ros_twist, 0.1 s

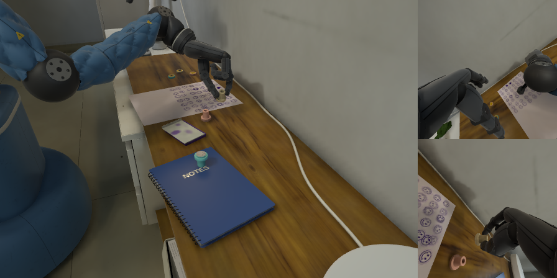R 707 -227 81, 6 -49 -87, 95 -24 20, 2, tips 16 34 124, 25 61 125, 6 45 64, -14 42 57. L 597 10 278, 0 0 -100, -100 0 0, 96, tips 17 13 122, 29 -106 123, 6 -107 125, -18 -107 121. Camera 467 -858 380, 26 80 -55, 95 -32 -2

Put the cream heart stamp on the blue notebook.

right_twist: {linear: {x: -0.072, y: -0.168, z: 0.024}, angular: {x: 0.73, y: 0.00, z: -0.10}}
right_gripper: {position: 0.000}
right_thumb: {thumb_x: 0.000, thumb_y: 0.000, thumb_z: 0.000}
right_index: {index_x: 0.000, index_y: 0.000, index_z: 0.000}
right_middle: {middle_x: 0.000, middle_y: 0.000, middle_z: 0.000}
right_ring: {ring_x: 0.000, ring_y: 0.000, ring_z: 0.000}
left_twist: {linear: {x: 0.000, y: 0.000, z: 0.000}, angular: {x: 0.00, y: 0.00, z: 0.00}}
left_gripper: {position: 0.096}
left_thumb: {thumb_x: 0.000, thumb_y: 0.000, thumb_z: 0.000}
left_index: {index_x: 0.000, index_y: 0.000, index_z: 0.000}
left_middle: {middle_x: 0.000, middle_y: 0.000, middle_z: 0.000}
left_ring: {ring_x: 0.000, ring_y: 0.000, ring_z: 0.000}
